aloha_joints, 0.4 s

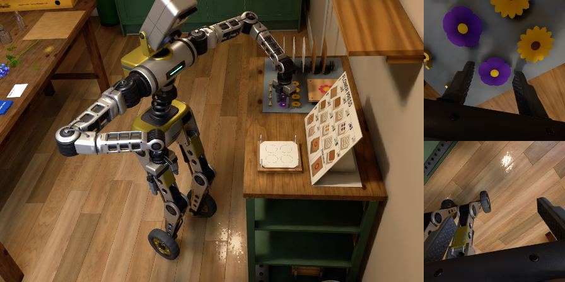R joints 94 89 -102 131 -95 84 -137, 300 -340 125, 0 0 -100, 0 -100 0, 110. L joints 86 77 -109 99 85 -68 98, 386 420 32, 0 0 -100, 96 -28 0, 53. Torso joints 462. Base. Camera 1127 -1038 1253, -48 57 -67, 81 58 -8
[1.498, 1.342, -1.903, 1.736, 1.480, -1.180, 1.707, 0.48, 1.644, 1.552, -1.774, 2.291, -1.655, 1.472, -2.398, 1.00, 0.462, 0.000, 0.000, 0.000]

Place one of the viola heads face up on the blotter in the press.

[1.498, 1.343, -1.902, 1.738, 1.479, -1.181, 1.708, 0.35, 1.644, 1.552, -1.774, 2.291, -1.655, 1.472, -2.398, 1.00, 0.462, 0.000, 0.000, 0.000]
